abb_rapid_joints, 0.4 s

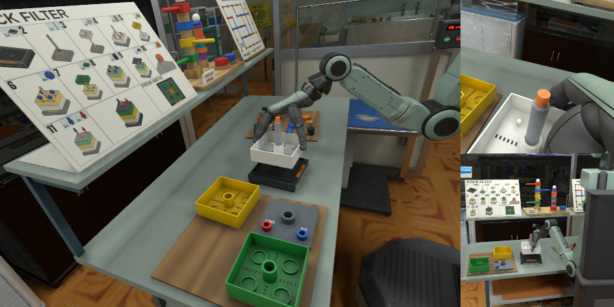R joints -23 12 116 5 -84 32, 580 279 117, -1 42 -91, 100 2 0, 115, tips 20 -19 145, 27 130 147, 5 127 149, -16 127 145. Torso joints 676. Base. Camera 316 914 494, 50 -70 -50, -85 -52 -12
MoveAbsJ [-23.2,11.7,115.9,5.0,-84.2,31.8], vmax, fine, tool0;
g_MoveTo 115.2;
Set_thumb [20.2,-18.6,145.0];
Set_index [26.9,130.0,147.3];
Set_middle [5.0,126.8,149.4];
Set_ring [-16.0,126.9,145.0];
Set_torso [675.5];
Set_base [0.0,0.0,0.0];

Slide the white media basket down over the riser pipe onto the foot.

MoveAbsJ [-23.2,9.1,112.5,5.0,-78.2,31.4], vmax, fine, tool0;
g_MoveTo 112.9;
Set_thumb [16.5,-4.6,148.0];
Set_index [26.6,116.5,151.0];
Set_middle [6.0,118.7,150.7];
Set_ring [-15.0,120.1,146.9];
